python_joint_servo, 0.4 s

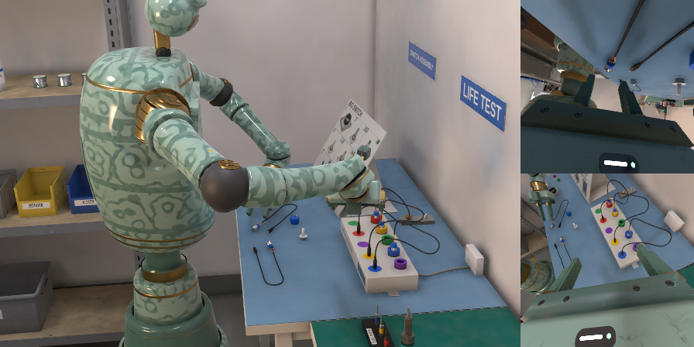R joints 72 69 -79 101 139 -58 -47, 483 -246 251, 21 74 -64, 96 -26 1, 100. L joints 51 60 -91 99 138 -66 90, 273 201 51, -39 -67 -63, 86 -50 0, 44. Torso joints 379. Base. Camera 182 -1699 898, 5 93 -35, 100 -7 -4
right.servo_j([1.265, 1.209, -1.374, 1.761, 2.422, -1.005, -0.828])
right.gripper.move(0.100)
left.servo_j([0.894, 1.052, -1.582, 1.733, 2.410, -1.156, 1.579])
left.gripper.move(0.044)
torso.move(0.379)
base.move(0.000, 0.000, 0.000)

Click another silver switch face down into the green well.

right.servo_j([1.265, 1.208, -1.374, 1.760, 2.422, -1.005, -0.828])
left.servo_j([0.886, 1.035, -1.582, 1.707, 2.408, -1.161, 1.563])
left.gripper.move(0.034)
